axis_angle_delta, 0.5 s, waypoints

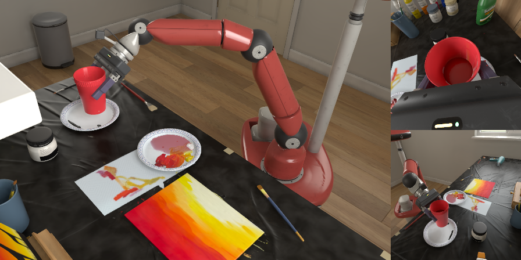R 187 -662 866, 51 -64 -58, -78 -62 0, 80. Camera 1085 -373 1445, -78 2 -63, -1 100 4

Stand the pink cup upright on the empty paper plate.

position: -1.5 -2.1 -1.0; rotation: -0.82 -0.42 0.40 0.6; gripper: 7.7
